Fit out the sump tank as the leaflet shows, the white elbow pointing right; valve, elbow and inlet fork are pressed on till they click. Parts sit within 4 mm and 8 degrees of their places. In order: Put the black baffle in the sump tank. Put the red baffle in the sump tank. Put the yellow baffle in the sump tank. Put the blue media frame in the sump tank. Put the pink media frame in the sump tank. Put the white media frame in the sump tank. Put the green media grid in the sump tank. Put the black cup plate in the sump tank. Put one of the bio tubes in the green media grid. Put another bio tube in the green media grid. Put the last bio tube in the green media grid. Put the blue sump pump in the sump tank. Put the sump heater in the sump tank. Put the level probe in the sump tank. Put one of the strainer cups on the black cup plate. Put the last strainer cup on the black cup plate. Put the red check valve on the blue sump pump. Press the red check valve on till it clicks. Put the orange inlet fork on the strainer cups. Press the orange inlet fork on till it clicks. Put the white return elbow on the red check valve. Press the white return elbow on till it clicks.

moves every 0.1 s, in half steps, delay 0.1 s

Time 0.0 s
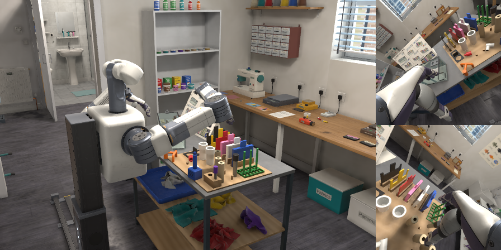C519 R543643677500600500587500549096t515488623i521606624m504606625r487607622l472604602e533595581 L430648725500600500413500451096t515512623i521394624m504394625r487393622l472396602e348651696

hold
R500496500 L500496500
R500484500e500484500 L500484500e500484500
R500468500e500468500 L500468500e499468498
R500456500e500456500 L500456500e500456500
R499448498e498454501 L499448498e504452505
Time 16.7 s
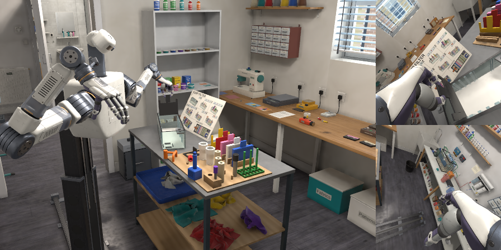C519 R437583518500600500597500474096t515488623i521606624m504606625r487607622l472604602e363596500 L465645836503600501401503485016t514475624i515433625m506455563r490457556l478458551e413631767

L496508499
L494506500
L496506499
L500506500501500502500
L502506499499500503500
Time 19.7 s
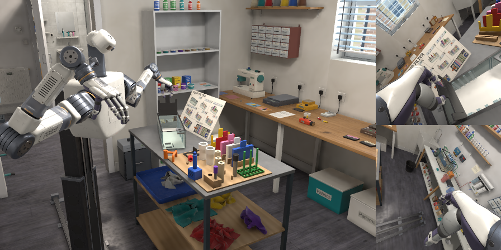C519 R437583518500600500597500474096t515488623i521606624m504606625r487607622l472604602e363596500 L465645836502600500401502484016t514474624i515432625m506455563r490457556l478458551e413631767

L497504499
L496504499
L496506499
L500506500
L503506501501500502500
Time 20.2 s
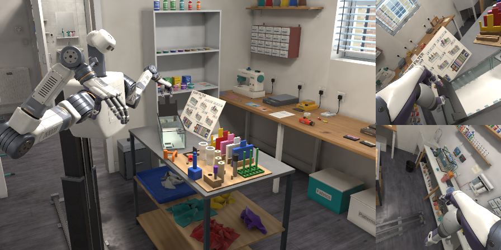C519 R437583518500600500597500474096t515488623i521606624m504606625r487607622l472604602e363596500 L464647835503600501401503483016t514474624i515432625m506455563r490457556l478458551e412633766

L504506501
L504506499499500503500
L502506499
L503508501
L503508501
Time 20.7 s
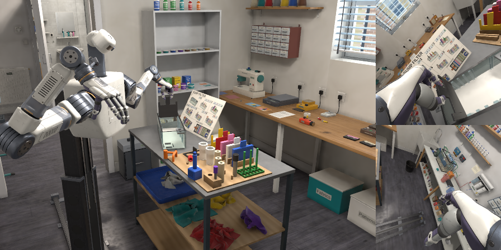C519 R437583518500600500597500474096t515488623i521606624m504606625r487607622l472604602e363596500 L465649835501600500401501483016t514474624i515432625m506455563r490457556l478458551e413633766

L502506499501500502500
hold
hold
hold
L500518500
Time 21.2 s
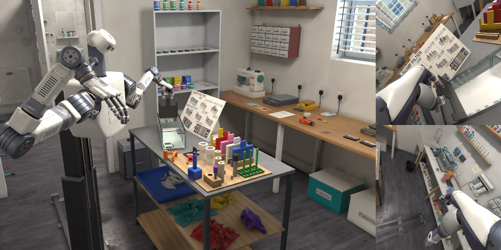C519 R437583518500600500597500474096t515488623i521606624m504606625r487607622l472604602e363596500 L465650835500600501401501483016t514474624i515432625m506455563r490457556l478458551e413633766

L500538500
L500548500
L500548500
L498550501
L500548500
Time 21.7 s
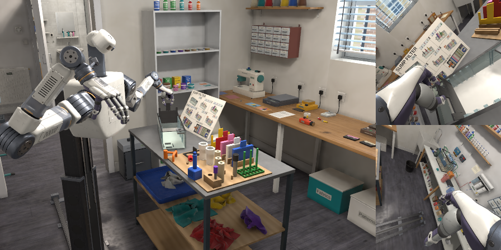C519 R437583518500600500597500474096t515488623i521606624m504606625r487607622l472604602e363596500 L465661835500600500401500483016t514474624i515432625m506455563r490457556l478458551e413637763

L499550498
L499550498502500499500
L500540500
L498530501
L500524500
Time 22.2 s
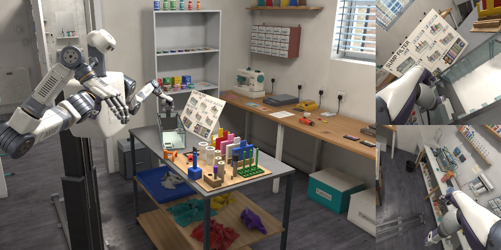C519 R437583518500600500597500474096t515488623i521606624m504606625r487607622l472604602e363596500 L465673835501600501401501484016t514474624i515432625m506455563r490457556l478458551e412642760

L500520500
hold
L500502500
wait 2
L500496500t500494499i501506499
L500490500t500501500i500501500
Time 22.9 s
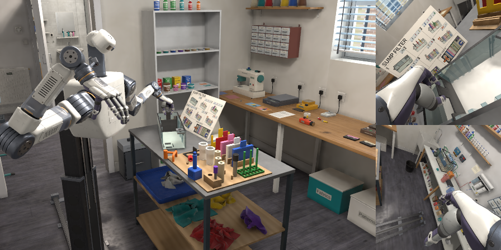C519 R437583518500600500597500474096t515488623i521606624m504606625r487607622l472604602e363596500 L465677835501600501401501484016t514474624i515432625m506455563r490457556l478458551e413643760

L500478500t500502500i500498500
L501466497t500504500i500496500
L515452482500498500500t500511500i500489500m500501503r500501502l500501501
L532448462500496500500t500512500i500488500m500500506r500502504l501502505
L553468441498494501500t501508500i500492500m500501507r500501503l501501504
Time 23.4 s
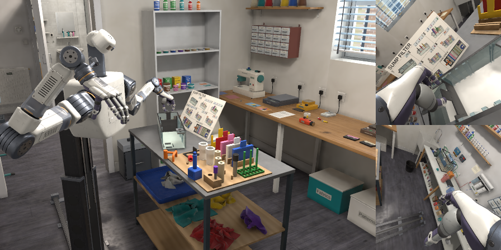C519 R437583518500600500597500474096t515488623i521606624m504606625r487607622l472604602e363596500 L467670834501600501401501483024t514480625i515427625m506456564r490457556l478459551e412642760

L567490426498494501500m500500506r500501506l501502504
L575500419500494500500m500500505l500501504
L573502420500492500500r500501505
L573500420497492499500m500500502r500500502l500499503
L573498420497492499500r500500502l501500502
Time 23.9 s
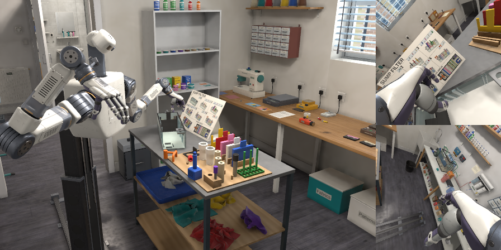C519 R437583518500600500597500474096t515488623i521606624m504606625r487607622l472604602e363596500 L484665815500600502403500477035t515488625i515419625m506456573r490460564l478461558e414651753

L573500420498492501500
L573500420500494500500
L573500418499494498500
L573500418499492498500
L571500421498492501500
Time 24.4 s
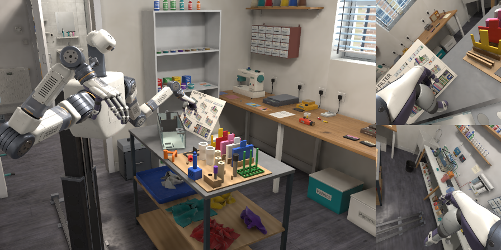C519 R437583518500600500597500474096t515488623i521606624m504606625r487607622l472604602e363596500 L506665790500600501405501469035t515488625i515419625m506456574r490460566l479461560e421657748

L573500420498492501500
L574498422500494500500
L573500420500494500500
L573500420499492498500
L573500420499492498500
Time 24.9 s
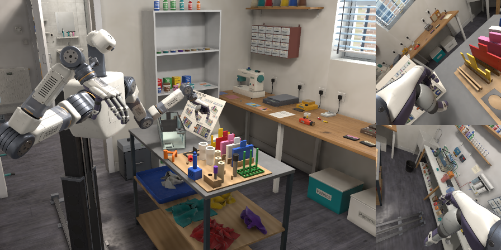C519 R437583518500600500597500474096t515488623i521606624m504606625r487607622l472604602e363596500 L526665768500600501407500462035t515488625i515419625m506456574r490460566l479461560e433658744

L571498421498492501500
L573500420498492501500
L574500417500494500500
L573500418500494500500
L570500423500492500500
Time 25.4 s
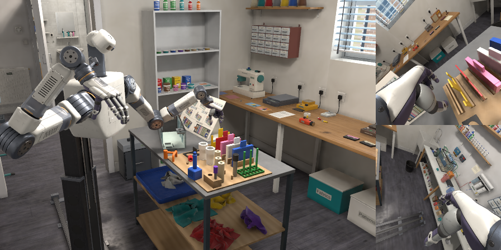C519 R437583518500600500597500474096t515488623i521606624m504606625r487607622l472604602e363596500 L547665746499600500410500456035t515488625i515419625m506456574r490460566l479461560e451657737

L562502432499492498500
L542514453
L523526474
L508520491
hold
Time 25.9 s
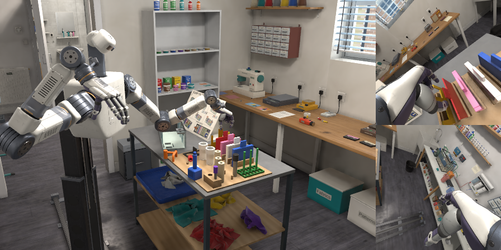C519 R437584518500600500597500474096t515488623i521606624m504606625r487607622l472604602e363596500 L559669733500600500412500452035t515488625i515419625m506456574r490460566l479461560e463656727

hold
hold
hold
L498518501t500495500i500505500
L499536503
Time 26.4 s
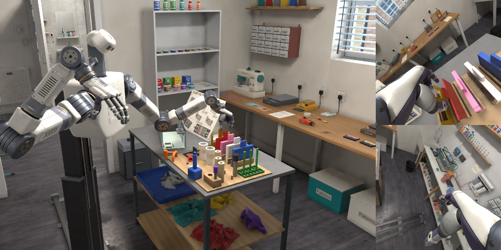C519 R437583518500600500597500474096t515488623i521606624m504606625r487607622l472604602e363596500 L559669733500600500412500452035t515488625i515419625m506456574r490460566l479461560e463656727

L499538503i500505500
L499526503t500496500i500505500
L501514502t500496500i500505500
Lt500496500i500505500
Lt500495500i500505500
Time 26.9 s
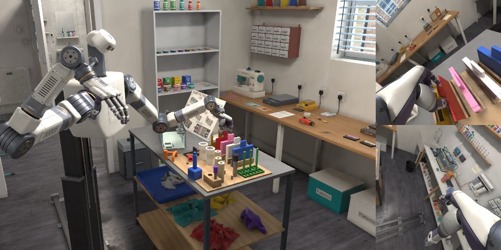C519 R437583518500600500597500474096t515488623i521606624m504606625r487607622l472604602e363596500 L559676733500600500412500452024t515481625i515427625m506456574r490460566l479461560e460659726

Lt500495500i500505500
Lt500495500i500505500
Lt500495500i500505500
Lt500497499i500502499
Lt500493498i501506498m500500499r500500499l500499499
L500494500t501489497i502511497m500500497r500500497l500500497
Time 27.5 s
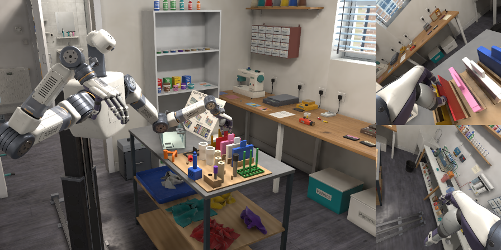C519 R437583518500600500597500474096t515488623i521606624m504606625r487607622l472604602e363596500 L559676733500600500412500452017t515476625i515432626m506456574r490460566l479461560e460659726

L500486500t501488497i502512497l501500497
L500468500m500500497r500500497l501500497
L500452500m500500497r500500497l501499497
L500432500m500500497
L498416501m500500497r500500497l500500498
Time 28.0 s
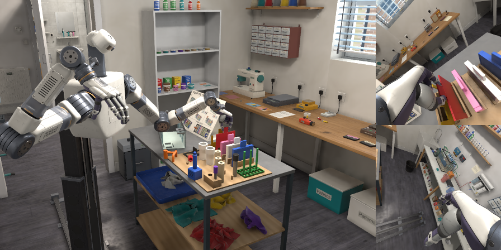C519 R437583518500600500597500474096t515488623i521606624m504606625r487607622l472604602e363596500 L559668733500600500412500452015t515475624i516433625m507456569r490460561l479460555e462657727

L495404506m500500497l500500498
L490402514m500500497r500499497l500500498
L480412529500502500500
L468426546500506500500m500500497r500499498l500499499
L455446563500506500500
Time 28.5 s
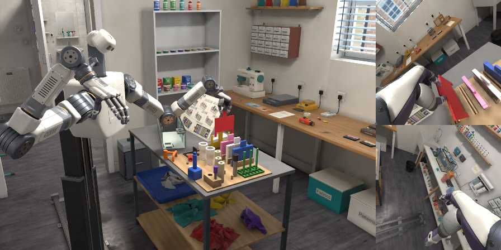C519 R437584518500600500597500474096t515488623i521606624m504606625r487607622l472604602e363596500 L555644738501600500412501453015t515475624i516433625m507456565r490459558l479460552e469648731

L445466576500508500500
L439484585500508500500m500499499r499499499l500499499
L436494588500510500500
L433500586500510500500
L431500585500508500500
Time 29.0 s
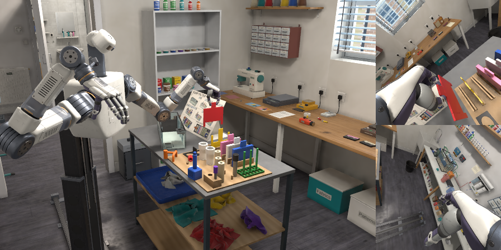C519 R437583518500600500597500474096t515488623i521606624m504606625r487607622l472604602e363596500 L539638760501600500408501461016t515475624i516433625m507455562r490458556l478458551e460646742

L427502580500508500500
L424502577500510500500
L420502572502510499500
L413502570502510499500
L409502563500508500500
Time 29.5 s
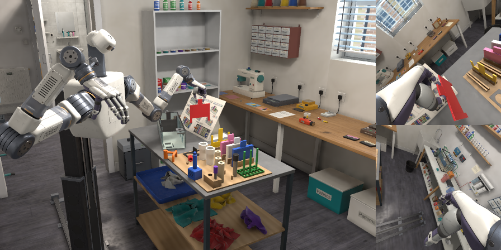C519 R437583518500600500597500474096t515488623i521606624m504606625r487607622l472604602e363596500 L518638781502600500405502469016t515475624i516433625m507455562r490458556l478458551e446649749

L407502557500508500500e450504514
L405502551501510502500e426496526
L402502548501510502500e407488532
L400502549500508500500e400484530
L403502546500508500500e402482523
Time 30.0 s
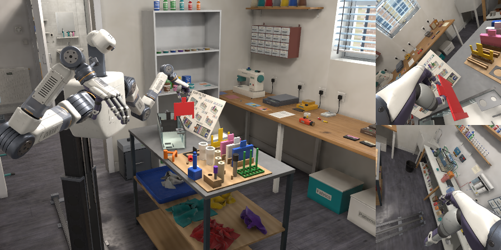C519 R437583518500600500597500474096t515488623i521606624m504606625r487607622l472604602e363596500 L492639796502600500403502477016t515475624i516433625m507455562r490458556l478458551e428649754

L412508541500508500500e408482515
L427512534500506500500e422484506
L447516525500504500500e447492498
L465518515502504499500
L482518508
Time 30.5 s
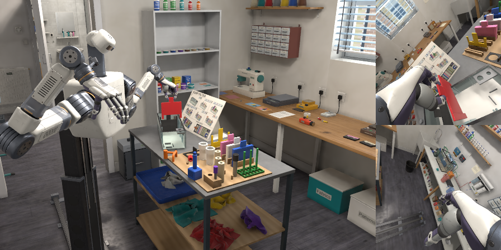C519 R437583518500600500597500474096t515488623i521606624m504606625r487607622l472604602e363596500 L473641805503600500402503483016t515475624i516433625m507455562r490458556l478458551e406645757

L493514504
hold
hold
hold
hold
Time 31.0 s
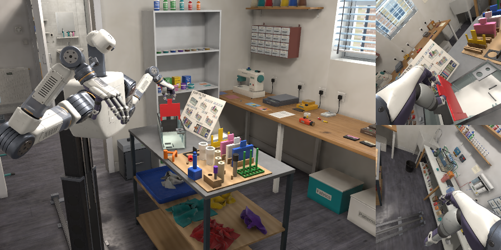C519 R437583518500600500597500474096t515488623i521606624m504606625r487607622l472604602e363596500 L470644806503600501401503484016t515475624i516433625m507455562r490458556l478458551e404647756

hold
L500500500
L499504498
L497506499499500498500
L498506501501498497500
